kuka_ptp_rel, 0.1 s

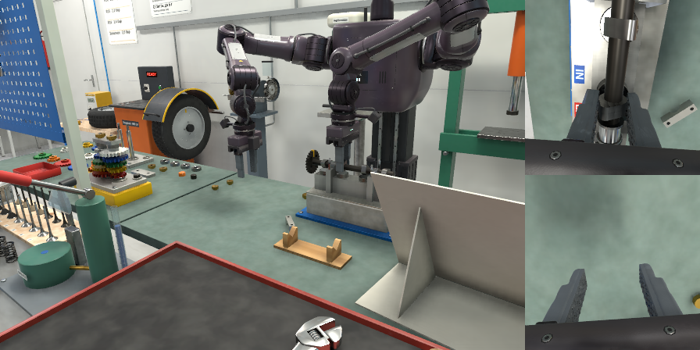R joints 111 53 -127 110 -67 5 54, 444 -262 981, 0 1 -100, -100 0 0, 52. L joints 112 15 -114 118 -65 10 100, 359 23 1018, 0 0 -100, 100 -1 0, 25. Torso joints 815. Base. Camera 1321 496 1360, -74 -59 -32, -61 79 -5

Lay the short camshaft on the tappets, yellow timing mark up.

L: PTP_REL {A1 -0.13, A2 -0.06, A3 -0.09, A4 -0.09, A5 0.06, A6 -0.13, A7 -0.05}
L: GRIP(0.4)
